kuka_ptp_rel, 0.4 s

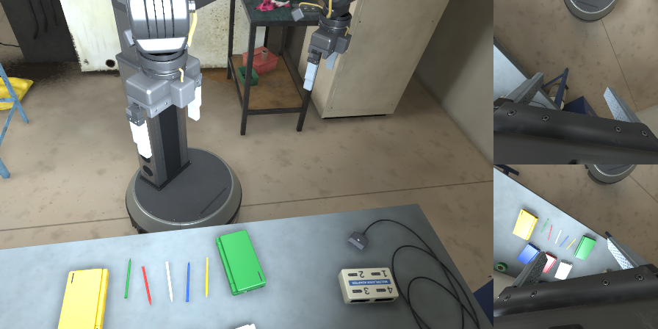R joints -27 133 17 114 -57 27 139, 437 -459 314, 0 0 -100, 0 100 0, 110. L joints 120 -10 -127 85 -50 32 -172, 522 -26 249, 0 0 -100, 0 100 0, 110. Torso joints 830. Camera 771 -770 726, -33 59 -74, 82 57 8

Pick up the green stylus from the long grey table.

R: PTP_REL {A1 0.18, A2 0.07, A3 0.02, A4 -0.27, A5 -0.21, A6 0.36, A7 -0.24}
L: PTP_REL {A1 0.10, A2 -0.10, A3 -0.03, A4 -0.26, A5 -0.04, A6 0.29, A7 -0.12}
SET_torso({t1 -8.6})
